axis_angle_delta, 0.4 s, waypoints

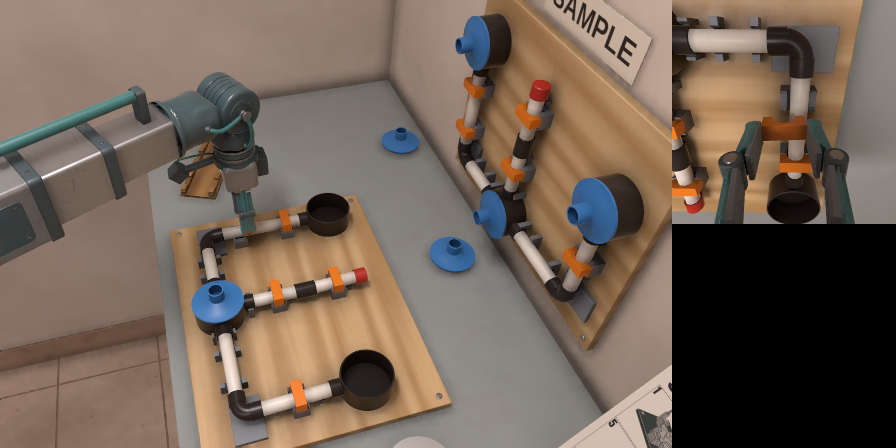R 585 273 940, 0 -1 -100, -6 100 -1, 39. Base. Camera 525 -455 1662, 20 66 -72, 96 -28 1

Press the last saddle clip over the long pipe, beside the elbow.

position: -1.3 1.4 -1.2; rotation: 0.20 0.13 -0.97 2.4; gripper: 2.8
base: -0.1 0.0 0.0
